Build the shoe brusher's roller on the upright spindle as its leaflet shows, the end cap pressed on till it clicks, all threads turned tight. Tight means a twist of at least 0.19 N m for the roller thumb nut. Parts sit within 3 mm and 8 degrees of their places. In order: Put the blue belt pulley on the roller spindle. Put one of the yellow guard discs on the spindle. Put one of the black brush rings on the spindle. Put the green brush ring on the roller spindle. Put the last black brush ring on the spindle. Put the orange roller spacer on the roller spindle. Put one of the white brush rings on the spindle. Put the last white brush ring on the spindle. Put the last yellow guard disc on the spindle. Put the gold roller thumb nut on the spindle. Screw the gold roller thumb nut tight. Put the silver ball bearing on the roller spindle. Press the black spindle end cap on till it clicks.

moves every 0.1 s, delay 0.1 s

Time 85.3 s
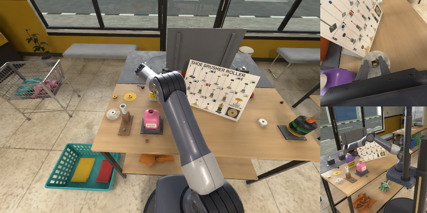C550 R522646404570571501502500400030e509571330 E502550

R561478499500501502500
R563479498501501502500
R564481496501502502500
R564483494
R563483492501501501500
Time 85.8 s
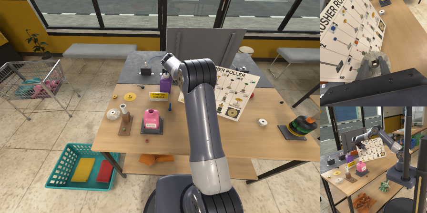C550 R556634403567574500499501400030e528558326 E502550

R563483489
R563484487501502500500
R563485485
R563485482500502500500
R561485479
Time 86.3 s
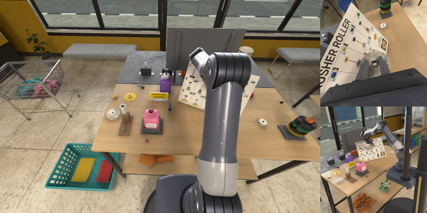C550 R590626397566575499496502400030e544551320 E502550

R559485477501501499500
R560485475501501499500
R560485473501501499500
R558486471501501498500
R556486469500502498500
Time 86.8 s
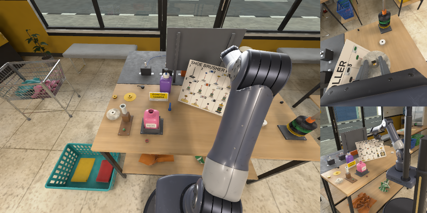C550 R623618385567574498494503400030e558545311 E502550

R556485468500502498500
R555485467500501497500
R555485465500501497500
R555484465499501497500
R555484466499502496500
